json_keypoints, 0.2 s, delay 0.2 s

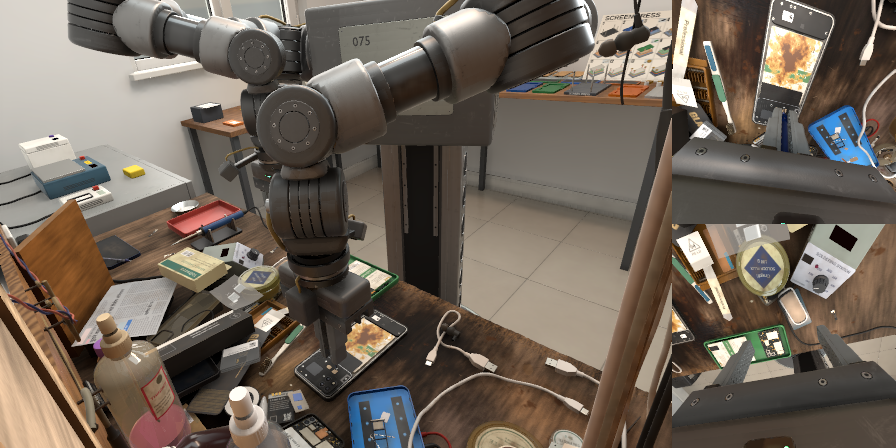R 370 -140 92, 0 0 -100, -41 -91 0, 88. L 579 26 43, 0 0 -100, 37 93 0, 8. Base. Camera 912 215 425, -80 -39 -47, -38 92 -11
{"right": {"points": [370.2, -139.9, 212.1, 392.3, -90.4, 92.1, 348.2, -189.1, 92.0]}, "left": {"points": [578.5, 26.1, 163.0, 584.1, 38.9, 42.9, 573.5, 12.6, 43.0]}, "base": [0.0, 0.0, 0.000]}

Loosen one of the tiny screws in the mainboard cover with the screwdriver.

{"right": {"points": [370.6, -139.9, 211.9, 392.6, -90.4, 92.0, 348.5, -189.2, 91.9]}, "left": {"points": [579.0, 25.7, 165.2, 586.2, 32.2, 45.2, 570.5, 19.6, 45.3]}}
